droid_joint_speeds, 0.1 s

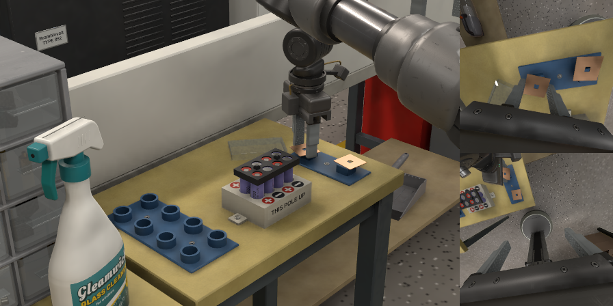R joints 156 9 -127 122 -34 44 -156, 376 -88 309, 0 0 -100, 0 -100 0, 110. L joints 100 -7 -121 68 -63 21 57, 578 8 31, 0 0 -100, -94 35 0, 44. Torso joints 850. Camera -281 972 681, 66 -59 -46, -67 -74 -2

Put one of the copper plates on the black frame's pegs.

[0.00, 0.00, 0.00, 0.00, 0.00, 0.00, 0.00, 0.00, 0.00, 0.00, 0.00, 0.00, 0.00, 0.00, 0.00, 0.65, 0.000]
